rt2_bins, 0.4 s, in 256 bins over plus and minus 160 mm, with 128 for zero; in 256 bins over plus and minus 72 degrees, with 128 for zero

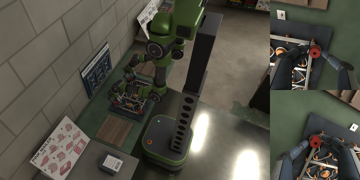R 447 -108 848, -5 -3 -100, -88 -47 6, 35, tips 0 -26 145, 12 26 146, -12 26 147. L 447 183 848, -6 -1 -100, 100 7 -6, 35, tips 0 27 145, 12 -25 147, -12 -25 146. Base. Camera -174 1029 2211, 29 -58 -76, -91 -42 -4

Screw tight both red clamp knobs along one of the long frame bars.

0 127 128 128 128 128 200 184 128 128 128 128 128 128 128 128 128 127 129 128 129 128 200 185 128 128 128 128 128 128 128 128 128 128 128 128
